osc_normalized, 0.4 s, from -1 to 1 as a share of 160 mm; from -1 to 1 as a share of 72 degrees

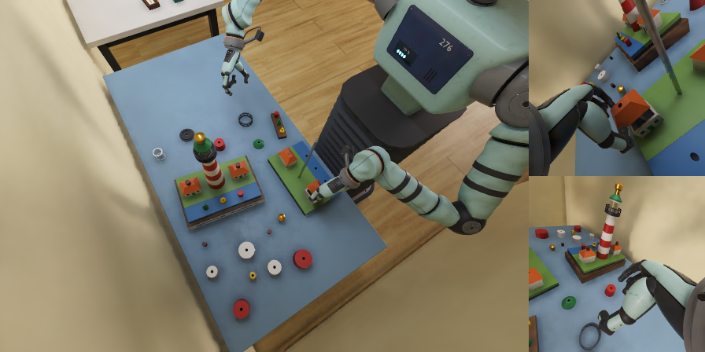R 459 -301 202, -13 42 -90, 96 30 0, 41, tips 12 3 98, 12 76 99, 5 36 62. L 398 126 90, 0 -4 -100, -100 -1 0, 24, tips 13 -15 90, 14 -65 91, 5 -38 55. Base. Camera 712 222 819, -24 -31 -92, -85 52 5

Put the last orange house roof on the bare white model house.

[0.001, -0.002, -0.001, 0.000, 0.000, 0.000, -0.01, 0.000, 0.000, 0.000, 0.000, 0.000, 0.000, 0.000, 0.000, 0.000, -0.002, -0.006, -0.058, 0.000, 0.000, 0.000, 0.78, 0.000, 0.000, 0.000, 0.000, 0.000, 0.000, 0.000, 0.000, 0.000, 0.000, 0.000, 0.000]
